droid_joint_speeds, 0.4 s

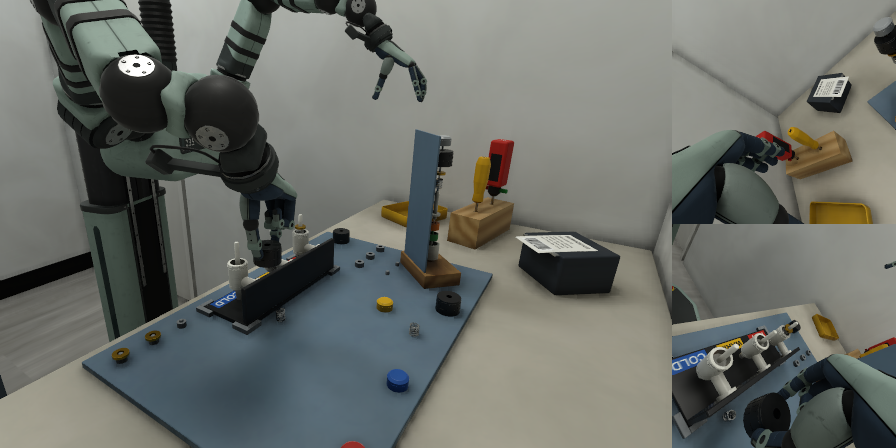R joints 140 35 -19 77 -50 -65 -79, 474 -373 141, 0 0 -100, 7 100 0, 19, tips 13 17 104, 13 61 105, 5 37 54, -8 34 49. L joints 158 4 27 87 30 -34 -6, 571 114 318, 0 0 -100, -100 0 0, 81, tips 13 10 103, 18 -89 104, 3 -89 105, -11 -90 102. Torso joints 651. Base. Camera 691 -817 352, -25 91 -34, 96 27 2

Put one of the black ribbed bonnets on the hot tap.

[0.01, -0.19, 0.25, 0.03, -0.18, -0.32, -0.09, 0.95, 0.000, 0.000, 0.000, -0.001, 0.002, 0.000, 0.000, 0.001, -0.002, 0.000, 0.003, -0.005, 0.00, 0.00, 0.00, 0.00, 0.00, 0.00, 0.00, 0.00, 0.000, 0.000, 0.000, 0.000, 0.000, 0.000, 0.000, 0.000, 0.000, 0.000, 0.000, 0.000, 0.000, 0.000, 0.000, 0.000]
